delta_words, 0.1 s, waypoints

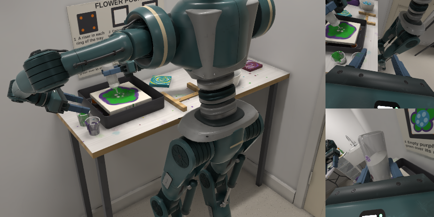R -263 594 1329, -94 12 -33, -29 26 92, 47. L -292 569 1006, 77 49 40, 46 1 -89, 72. Base. Camera 758, -1 51 86, 100 3 0

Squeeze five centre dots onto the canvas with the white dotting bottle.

R up 20 tipaway 1 close 1 L right 0 tipright 1 B500500500
